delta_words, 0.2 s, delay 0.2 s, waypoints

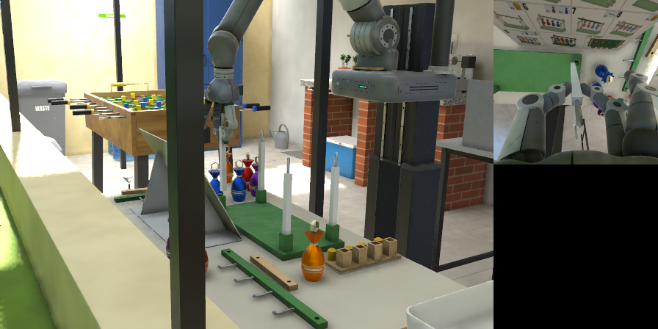R -71 292 1617, -2 100 4, -49 -4 87, 10, tips 0 -18 175, 30 95 177, 0 15 178, -30 95 176. Base. Camera 551, 0 23 97, 100 -1 0

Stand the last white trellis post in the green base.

R left 8 down 6 away 8 tipleft 1 close 10t500512495i500500500m500480492r500500500
